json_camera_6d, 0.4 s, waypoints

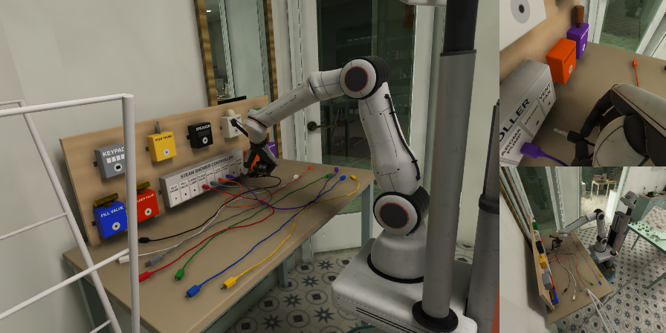R -2 49 1315, -39 85 36, 64 -3 77, 2, tips 24 51 154, 25 83 157, 9 64 88, -15 61 79, -31 60 72. Base. Camera 485, -10 -95 -30
{"arm": {"position": [-0.002, 0.049, 1.315], "rotation": [-0.663, -0.527, 0.532, 0.641, -0.034, 0.767], "gripper": 0.002, "thumb": [0.024, 0.051, 0.154], "index": [0.025, 0.083, 0.157], "middle": [0.009, 0.064, 0.088], "ring": [-0.015, 0.061, 0.079], "little": [-0.031, 0.060, 0.072]}, "base": [0.000, 0.000, 0.000]}

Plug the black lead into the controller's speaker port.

{"arm": {"position": [-0.014, 0.045, 1.322], "rotation": [-0.657, -0.540, 0.525, 0.641, -0.035, 0.766], "gripper": 0.000, "thumb": [0.025, 0.056, 0.153], "index": [0.027, 0.077, 0.154], "middle": [0.009, 0.064, 0.088], "ring": [-0.014, 0.062, 0.079], "little": [-0.031, 0.060, 0.072]}, "base": [0.000, 0.000, 0.000]}
